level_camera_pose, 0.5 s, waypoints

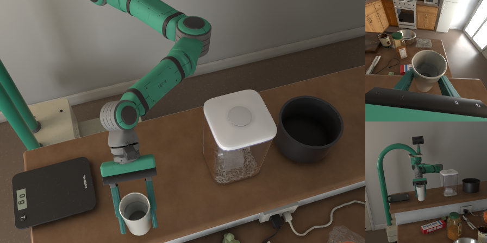R -110 923 305, 16 63 -76, -98 0 -20, 67. Camera 1011, 0 83 55, 100 0 0
R473731326516563424402500480067

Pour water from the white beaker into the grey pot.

R482722326516562423402500480057
